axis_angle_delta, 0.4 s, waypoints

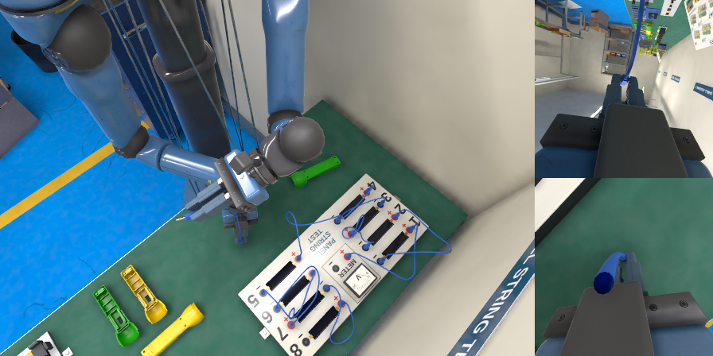R 379 -102 39, 35 -23 -91, -35 -93 10, 11. L 415 -175 453, -6 -93 -37, 100 -6 0, 12. Base. Camera 657 -171 1011, -38 22 -90, 51 86 -1

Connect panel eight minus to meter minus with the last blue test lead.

right position: 0.2 -0.7 2.0; rotation: -0.03 0.41 0.91 0.5; gripper: 0.0
left position: -0.1 1.8 -1.0; rotation: 0.79 -0.60 -0.12 0.6; gripper: 0.0
base: 0.0 -0.1 0.0
